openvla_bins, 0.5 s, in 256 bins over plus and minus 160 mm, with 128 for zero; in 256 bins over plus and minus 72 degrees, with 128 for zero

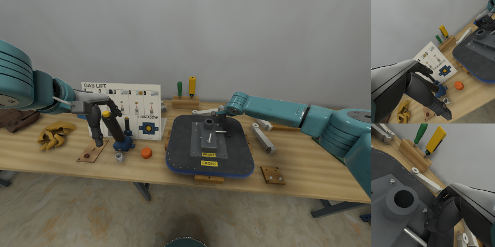R 189 -7 677, 0 72 69, 6 -69 72, 8, tips 17 29 107, 18 61 108, 7 44 68. L -222 8 361, 0 72 69, -1 69 -72, 96, tips 15 12 123, 21 -106 124, 4 -106 125. Base. Camera 1336, 0 -72 -69

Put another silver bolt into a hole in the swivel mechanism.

170 161 69 128 118 118 26 128 129 128 128 128 128 128 128 130 128 128 128 128 128 128 255 128 128 128 128 128 128 128 128 128 128 128 128
